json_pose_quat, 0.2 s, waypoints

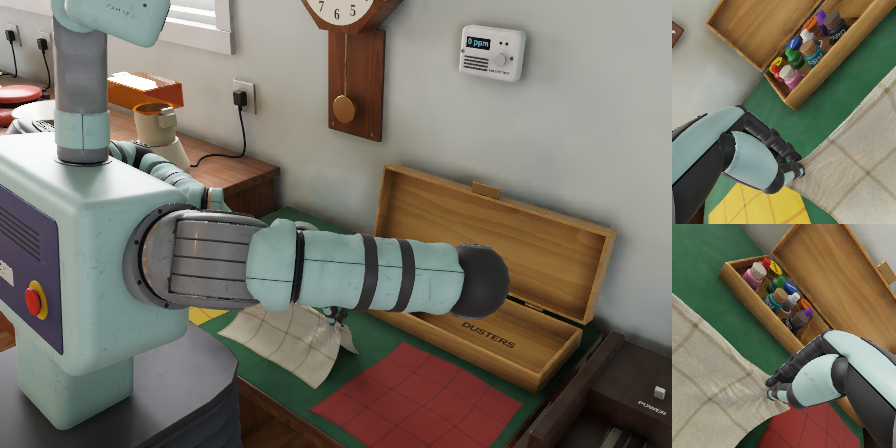R 388 -118 93, 0 0 -100, 100 3 0, 0, tips 11 34 105, 18 39 105, 4 42 105. L 385 82 92, 0 0 -100, -100 -3 0, 0, tips 14 -29 103, 18 -41 105, 4 -35 104. Base. Camera -282 -744 733, 66 61 -45, 68 -73 0
{"right": {"position": [0.388, -0.118, 0.093], "rotation": [0.000, 0.696, 0.719, 0.001], "gripper": 0.000, "thumb": [0.011, 0.034, 0.105], "index": [0.018, 0.039, 0.105], "middle": [0.004, 0.042, 0.105]}, "left": {"position": [0.385, 0.082, 0.092], "rotation": [0.002, -0.718, 0.696, 0.000], "gripper": 0.000, "thumb": [0.014, -0.029, 0.103], "index": [0.018, -0.041, 0.105], "middle": [0.004, -0.035, 0.104]}, "base": [0.000, 0.000, 0.000]}

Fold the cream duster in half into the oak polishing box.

{"right": {"position": [0.388, -0.118, 0.109], "rotation": [0.000, 0.696, 0.718, 0.000], "gripper": 0.001, "thumb": [0.017, 0.067, 0.086], "index": [0.014, 0.018, 0.092], "middle": [0.005, 0.030, 0.099]}, "left": {"position": [0.385, 0.082, 0.108], "rotation": [0.003, -0.718, 0.696, 0.000], "thumb": [0.017, -0.059, 0.089], "index": [0.015, -0.018, 0.091], "middle": [0.004, -0.028, 0.099]}}
